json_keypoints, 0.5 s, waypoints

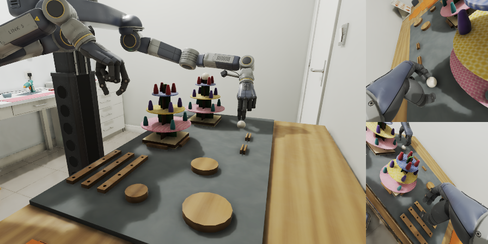R 339 -273 220, 0 0 -100, 94 35 0, 23, tips 15 27 125, 23 65 125, 6 66 125, -10 41 66, -22 39 59. L 653 170 63, 0 0 -100, -19 98 0, 44, tips 15 -17 124, 23 -77 126, 6 -76 125, -10 -40 66, -21 -39 60. Base. Camera 784 -797 326, -37 88 -30, 92 39 0
{"right": {"points": [338.9, -273.6, 339.6, 318.5, -280.8, 219.6, 359.1, -265.9, 219.6], "thumb": [14.6, 27.3, 124.7], "index": [23.5, 65.4, 125.1], "middle": [6.4, 65.7, 125.0], "ring": [-10.2, 40.6, 65.9], "little": [-21.8, 38.9, 59.3]}, "left": {"points": [652.7, 169.7, 182.7, 646.4, 201.5, 62.8, 658.6, 138.5, 62.6], "thumb": [15.2, -17.3, 124.3], "index": [23.4, -76.6, 125.8], "middle": [6.4, -76.3, 125.4], "ring": [-9.5, -39.9, 66.0], "little": [-21.2, -39.4, 59.6]}, "base": [0.0, 0.0, 0.000]}

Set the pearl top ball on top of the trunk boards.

{"right": {"points": [338.0, -273.3, 339.9, 317.6, -280.7, 219.9, 358.5, -265.6, 219.9], "thumb": [14.8, 28.0, 124.6], "ring": [-10.3, 40.6, 66.0], "little": [-21.5, 39.0, 59.3]}, "left": {"points": [651.4, 160.1, 183.1, 645.8, 192.2, 63.2, 656.5, 128.7, 63.0], "thumb": [15.3, -17.0, 124.3], "index": [23.4, -76.7, 125.9], "middle": [6.4, -76.2, 125.4], "ring": [-9.6, -39.9, 66.1], "little": [-20.7, -39.4, 59.0]}, "base": [0.1, 0.0, 0.000]}
